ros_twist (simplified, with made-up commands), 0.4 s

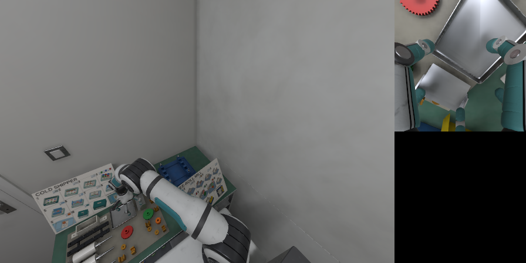R 634 289 84, 0 0 -100, 96 -29 0, 126, tips 0 -71 146, 68 -22 147, 42 57 147, -41 57 146, -68 -22 147. Base. Camera 16 141 1033, 67 -44 -60, -55 -83 0

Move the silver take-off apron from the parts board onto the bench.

twist: {linear: {x: 0.000, y: 0.001, z: -0.050}, angular: {x: 0.01, y: 0.00, z: 0.02}}
gripper: {position: 0.126}
thumb: {thumb_x: 0.000, thumb_y: 0.000, thumb_z: 0.000}
index: {index_x: 0.000, index_y: 0.000, index_z: 0.000}
middle: {middle_x: 0.000, middle_y: 0.000, middle_z: 0.000}
ring: {ring_x: 0.000, ring_y: 0.000, ring_z: 0.000}
little: {little_x: 0.000, little_y: 0.000, little_z: 0.000}
cmd_vel: {linear: {x: 0.000, y: 0.000}, angular: {z: 0.000}}
